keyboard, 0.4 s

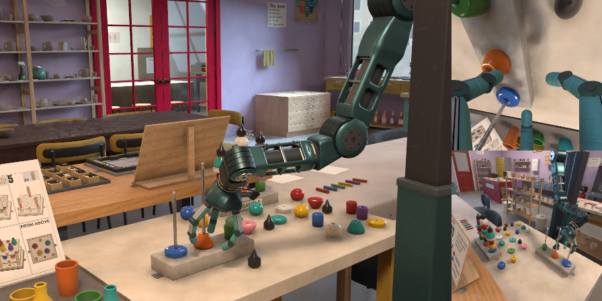R -40 458 1251, -29 95 14, 4 16 -99, 73, tips 0 -47 153, 35 20 152, -42 24 152. Base. Camera 549, 0 19 98, 100 1 0

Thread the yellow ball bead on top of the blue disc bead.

> d73 r11 w59 k1 e3 l3 z19 thumb 0 -2 0 index 2 2 0
